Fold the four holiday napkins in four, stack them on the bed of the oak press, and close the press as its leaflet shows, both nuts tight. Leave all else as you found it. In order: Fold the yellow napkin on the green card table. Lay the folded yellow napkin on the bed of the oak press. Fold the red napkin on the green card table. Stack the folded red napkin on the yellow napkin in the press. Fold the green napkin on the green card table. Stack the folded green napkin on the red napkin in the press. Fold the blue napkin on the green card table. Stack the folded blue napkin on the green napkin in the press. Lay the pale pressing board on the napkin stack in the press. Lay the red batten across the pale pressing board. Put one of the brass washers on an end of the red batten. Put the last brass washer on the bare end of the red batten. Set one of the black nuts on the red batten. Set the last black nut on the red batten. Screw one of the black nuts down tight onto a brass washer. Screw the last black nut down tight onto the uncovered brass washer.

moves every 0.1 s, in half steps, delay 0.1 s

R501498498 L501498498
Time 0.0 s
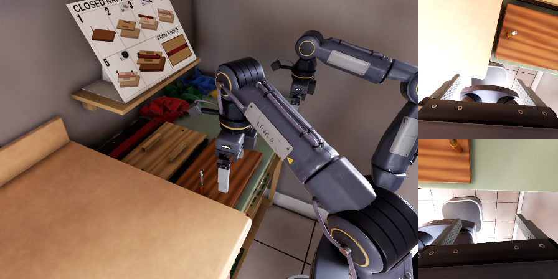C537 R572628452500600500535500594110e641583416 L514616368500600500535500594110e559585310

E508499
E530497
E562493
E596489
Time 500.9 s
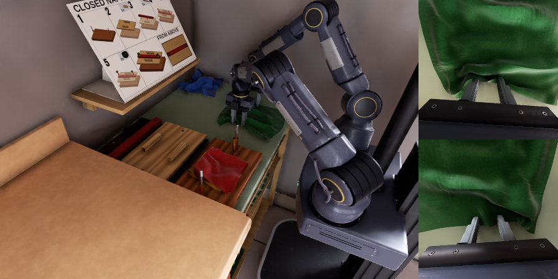C537 R553672542502600505409500541037e592559498 L532671501500600500582500443037e544580430

R502502499500500500493 L500506497500500500494
hold
hold
hold
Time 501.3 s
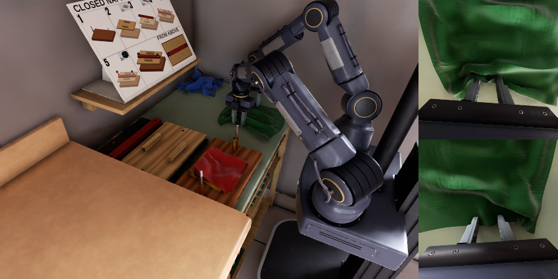C537 R553672542502600504409500541034e592560499 L533671501501600500582499443031e544581430

R503502498502500499494 L499504498500500503493
hold
L499506498501500502500
hold
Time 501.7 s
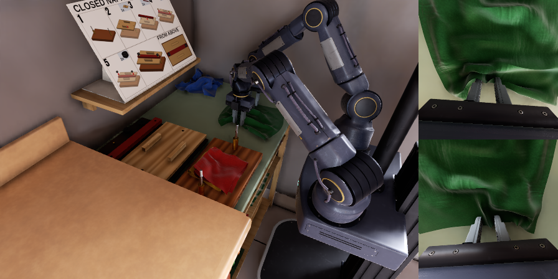C537 R553672542502600505409500541025e592559498 L533671501500600500582500443025e544581430

R500502497500500500493 L499504498501500502493
hold
hold
hold
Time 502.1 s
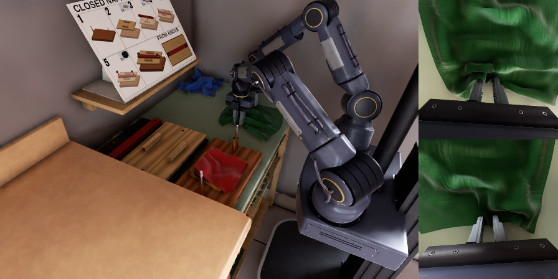C537 R553672542502600505409500541018e592559498 L532671501500600500582500443018e544580430

R502502499500500500494 L500506497500500500494
hold
hold
R503502498500500500496 L500506497501500502494
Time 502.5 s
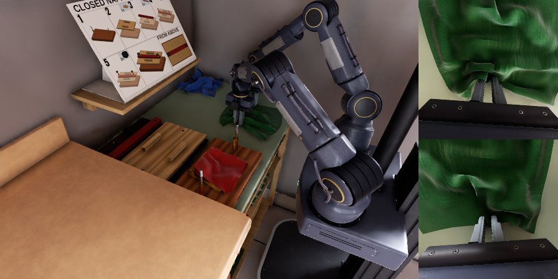C537 R553672542502600505409500541012e592559498 L532671501500600500582500443013e544580430

hold
hold
R502502499502500499495 L500506497500500500495
L500506497500500500495
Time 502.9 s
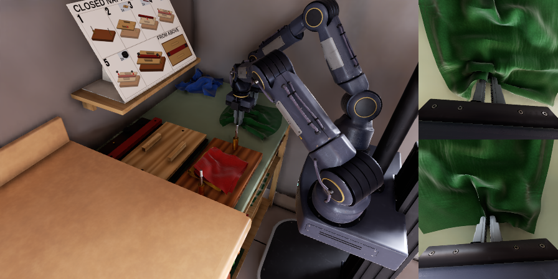C537 R553672542502600504409500541002e593559499 L532671501500600501582501443009e544580430

hold
hold
L500504497
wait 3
R496490508500502500500 L488494494498494501500
R492478519 L475482491498490501500
R488472524502504499500e494502499 L469474489500486500500
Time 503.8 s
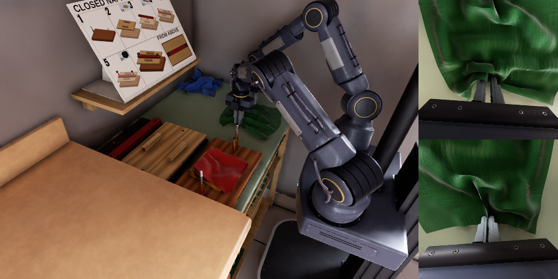C537 R553671543502600505409500541002e592560498 L532671500500600500583500444003e544580429

R490470523e493502498 L469470489502486499500e485498484
R489470521503504500500e494504499 L467470487500486500500
R490468523e500502503 L469468489500488500500
R487454520501502502500e506496501 L474454495501492502500
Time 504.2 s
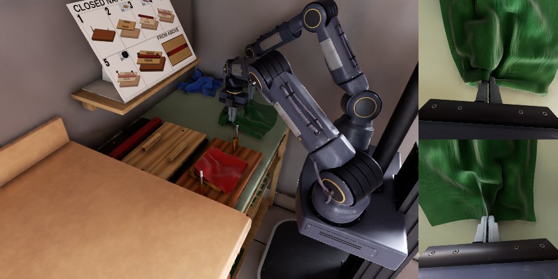C537 R550665548503600506410500543002e592560498 L525665499500600500588500452002e541579427

R485438517502500503500e510490497 L474440500502496503500
R483432513504500505500e514490495 L478432502502500506500
R483430513e512492496 L477430503
R483432513501500504500e509494498 L477432503501500504500
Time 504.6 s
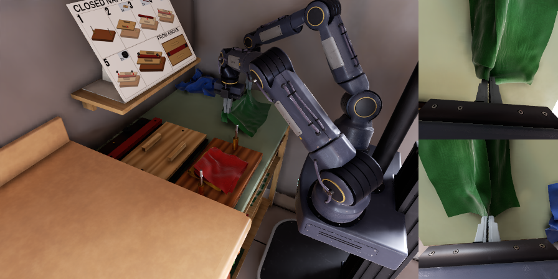C537 R547654552501600507410498544002e594558498 L519654499498600501590502456002e542576424

R481434515501500504500 L477432503504500505500
R483442511502500506500 L481442502504500505500
R483448508504500505500 L481450505502500506500
R485456507504500505500 L484458505502500506500
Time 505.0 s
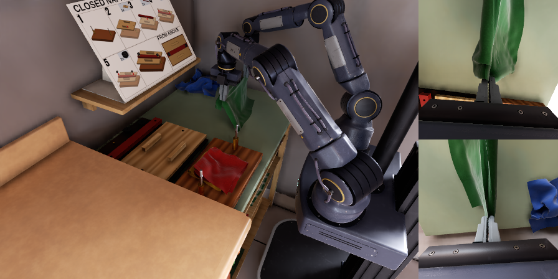C537 R543641555498600508410494544002e597556497 L514640500495600503589506456002e543574424

R483456508504500505500 L482458503502500506500
R483456508503500508500 L481456502502500506500
R485458507503500508500 L482458503502500506500
R494474505 L491474502502500503500
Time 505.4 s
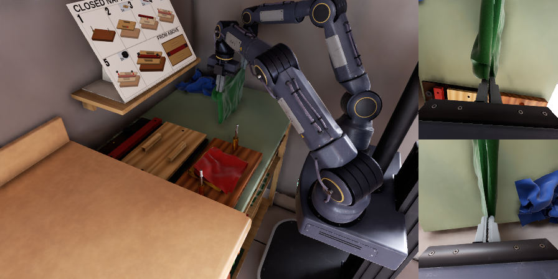C537 R539631557494599510411490544002e598556497 L510631501491599505589510456002e545574425

R498488501 L496488498
L499498496
hold
hold
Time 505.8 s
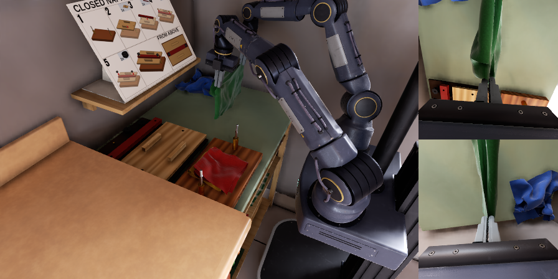C537 R538628558492599511411488544002e598556497 L509628502490599506589512456002e545575426

hold
hold
hold
hold
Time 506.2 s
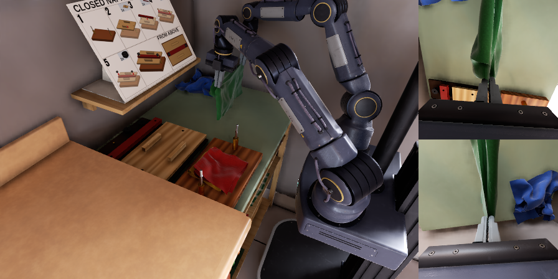C537 R538628558492599511411488544002e598556497 L509628502490599506589512456002e545575426

hold
hold
hold
hold
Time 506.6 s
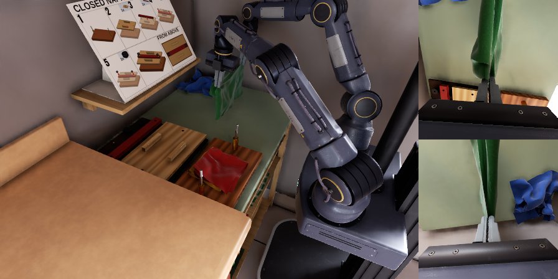C537 R538628558492599511411488544002e598556497 L509628502490599506589512456002e545575426

hold
hold
hold
hold
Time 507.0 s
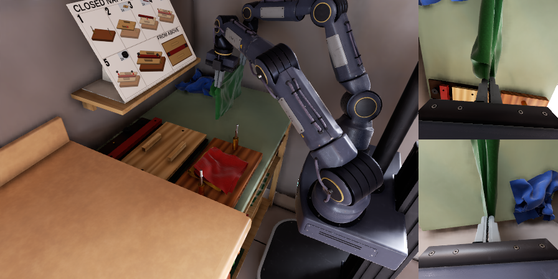C537 R538628558492599511411488544002e598556497 L509628502490599506589512456002e545575426

hold
hold
hold
hold
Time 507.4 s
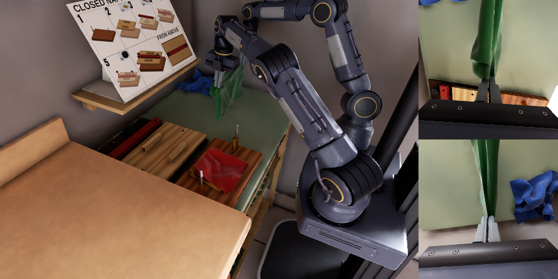C537 R538628558492599511411488544002e598556497 L509628502490599506589512456002e545575426

hold
hold
hold
hold
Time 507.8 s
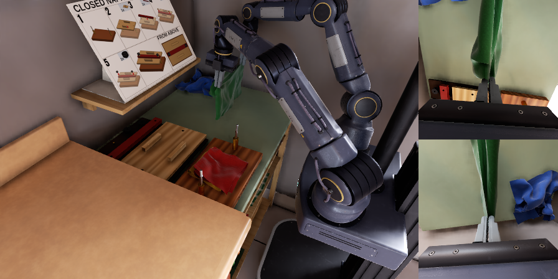C537 R538628558492599511411488544002e598556497 L509628502490599506589512456002e545575426

R502512499 L500512497
R499526498 L499528498
R499536498 L497536500
R502534496 L500534497
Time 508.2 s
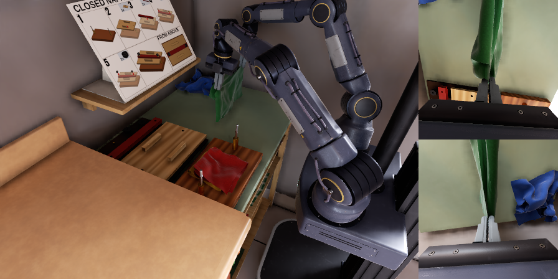C537 R538632558492599511411488544002e598556498 L509632502490599506589512456002e545575426

R519528488501500502500 L519528488501500504500
R535520480502500503500 L537522479502500506500
R548516473504500505500e537474482 L548518473504500505500
R549518475504500505500e538476483 L548518473504500505500
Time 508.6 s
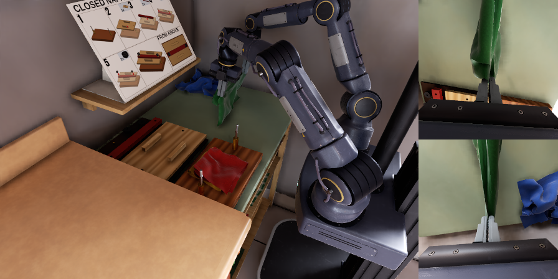C537 R543638556490599512411486544002e600554497 L514638500487599507589514456002e545571423

R547520476504498505500e540480487 L548520473
R547518476502500506500 L549520475501500504500
R546518475502500506500 L546518475502500506500
R546518477504500505500 L544518476502500506500
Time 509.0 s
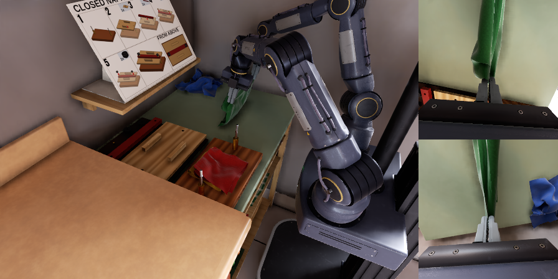C537 R553643551486598513412482543002e610550494 L523643495484598508588518456002e549564417

R544524479504500505500 L542526475504500505500
R538530481504500505500 L537532479504500505500
R534532481504500505500 L534532481502500506500
R534532481502500506500 L534534481502500506500
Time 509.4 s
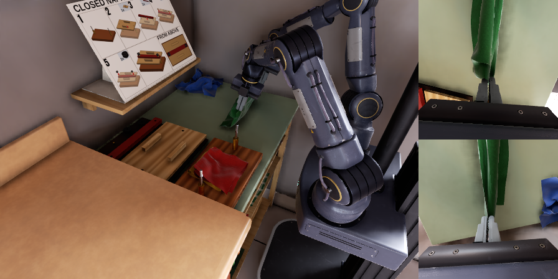C537 R561649547482597516412477542002e618547493 L532648491480597511587523457002e553560413

R534532481502500506500 L535534480502500506500
R535534480504500505500 L534534479502500506500
R537534482504500505500 L535534480502500506500
R535534483502500506500 L535534480504500505500
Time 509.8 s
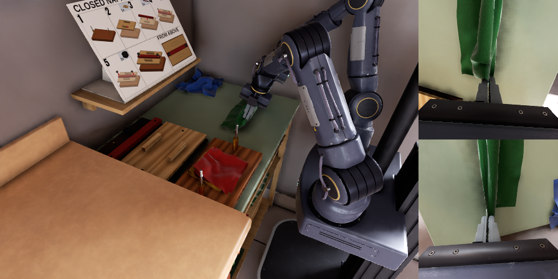C537 R568656543479596517413473542002e622546493 L539656487476596512586527457002e557558414

R535532483502500506500 L534532481504500505500
R534532481504500505500 L533532480502500506500
R529526482504500505500 L529526482501498504500
R525518486502500503500 L525520486501500504500
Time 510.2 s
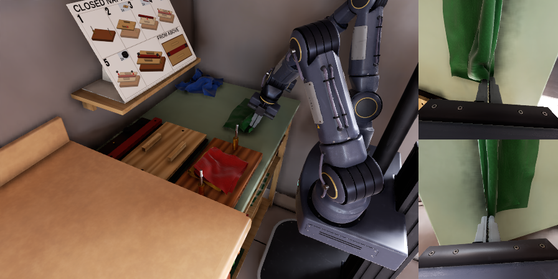C537 R575663540475595519414469541002e625546494 L546663484472595514585531458002e562556415

R521516488502500503500 L520516487
R521516488 L520518487501500502500
R523516487501500502500 L522518486501498502500
R521514488501500502500 L520516487502500503500
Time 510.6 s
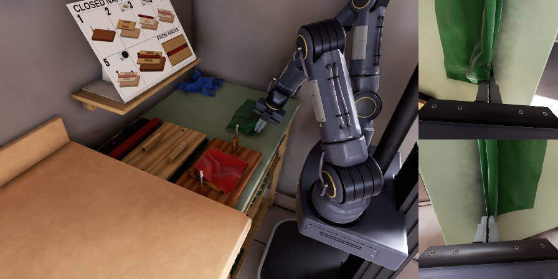C537 R580667538473594520415467541002e627547496 L550667482470594515585533458002e566556417

R514508495501500502500 L514508492
R505502496
hold
hold
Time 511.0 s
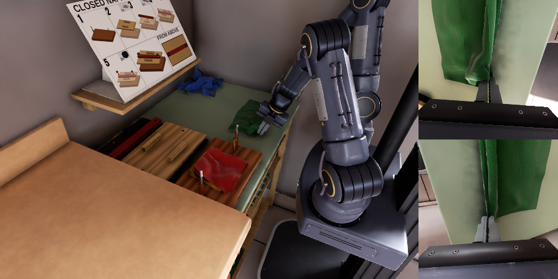C537 R582669537472594520415466541002e628547497 L553669481469594516584535458002e569556418

R502498499 L500500497
hold
R502498499500500500511 L500500497500500500511
L502500496
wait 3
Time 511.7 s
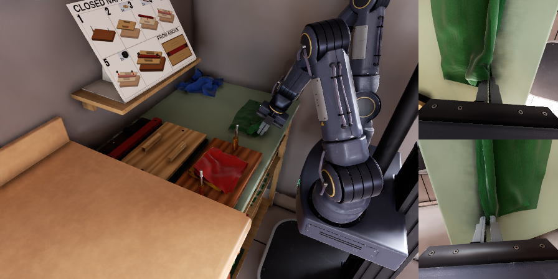C537 R582669537472594520415466541013e628547497 L553669480469594516584535458003e569556418

R502498496
R502498496501500502505 L502498499500500500504
L503498498
R503498498500500500504 L503498498500500500505
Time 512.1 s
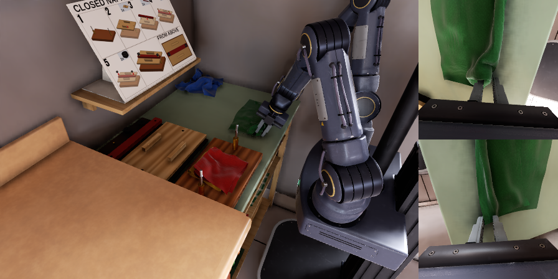C537 R582669537472594521415466540018e629547497 L553669480469594516584534458018e569556418

hold
R505498496 L503498498
R504498495 L505498496
R508498494 L508498494
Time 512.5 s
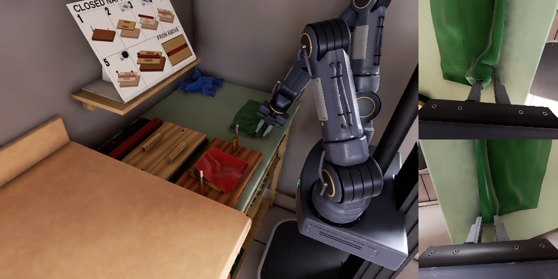C537 R583669537472594520415466540022e629547497 L553669480469594516584534458023e569556418

R511498491 L511498491
R515498491 L515498491
R515498491 L517500489
R517498489 L517500489
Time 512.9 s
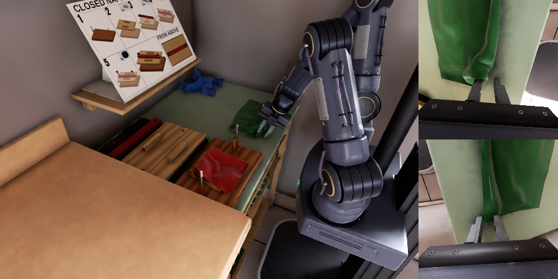C537 R585669535472594520415466541022e631547496 L555669479469594516584534458023e570555418

R517498489 L515498491
R509486493499502498500 L511486494499502498500
R500464497495508494500 L503464498495508494500
R494446499491512492500 L494446499490512490500
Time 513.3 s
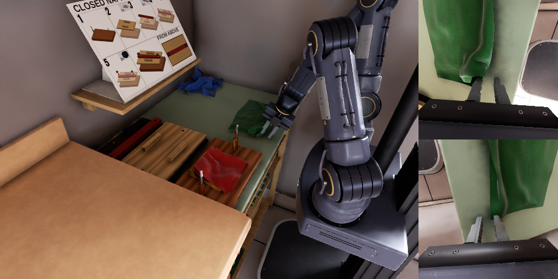C537 R588668534472594520415466541022e634546494 L559668478470594516584534458023e572554417

R493442501490514490500 L492442499490512490500
R497456502494512492500 L496456501493510491500
R498476501 L500476500
hold
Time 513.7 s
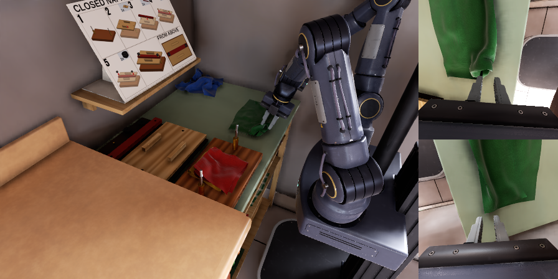C537 R587658534480596517418474550022e641545491 L557658478477597512582525449023e564553410

hold
hold
R496496488496514501504 L487496513496514498503
R491496482491528502508 L475494527494528495507
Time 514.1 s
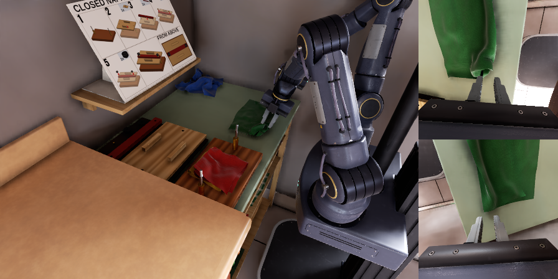C537 R587657534480597517418474552022e642545491 L557657478478597511582524447023e564553409

R488494479490532503500 L469492534492536493500
R488494479490534503512 L470492533491536492511
R488494479490534503500 L472490532491536492500
R488494479490534503503 L472490532492534493504
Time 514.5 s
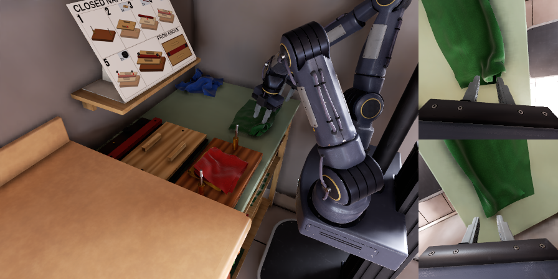C537 R584656530482597514434478572034e641545490 L551655486486599509567516427034e556557412

R487494477490534503500 L472490532492534493500
R488494479491534502504 L472492532492536493504
R488494479491534502500 L470492533492536493500
R488494479490532503504 L470490533492536493504
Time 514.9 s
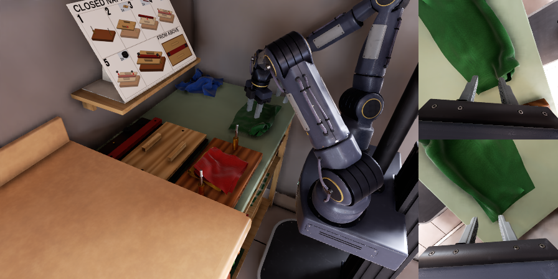C537 R581655526484598511454482587041e640545490 L544654493494600506546508412041e548564416

R488494479490532503500 L472490532492534493500
R488496479492532503500 L474492528492532493500
R493496485494520502500 L483494518496520495500
L494498505499508498500
